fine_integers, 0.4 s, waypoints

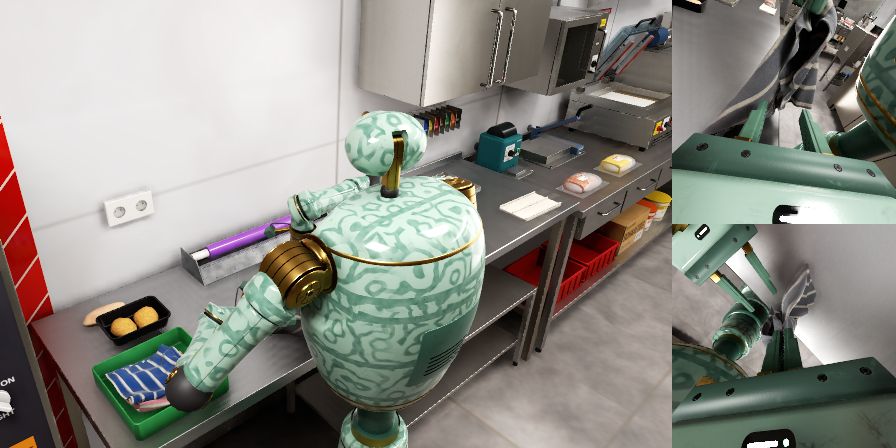R 307 -2 262, 5 1 -100, 88 -48 4, 3. L 300 56 155, -13 -93 -34, -99 10 11, 45. Base. Camera -670 773 1105, 65 -59 -48, -66 -75 3
30720,-225,26185,26840,15935,729,349,30020,5580,15489,14101,-14517,8637,4495,0,0,0

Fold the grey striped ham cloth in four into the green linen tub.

30814,-197,26036,26366,16661,607,458,30016,5503,15304,14029,-14565,8581,4495,-1,10,1
